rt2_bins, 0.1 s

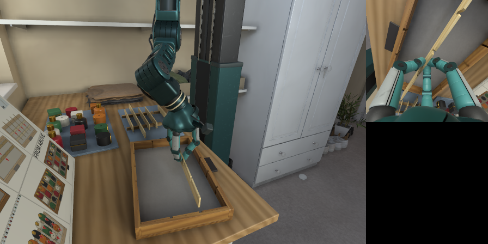R 170 306 838, 0 1 -100, 98 -19 0, 0, tips 0 -12 153, 6 3 152, -6 3 152. Base. Camera 382 768 1179, -39 -82 -42, -91 42 3

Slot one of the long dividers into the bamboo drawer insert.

0 127 128 125 131 130 128 244 128 128 128 128 128 128 128 128 128 128 128 128
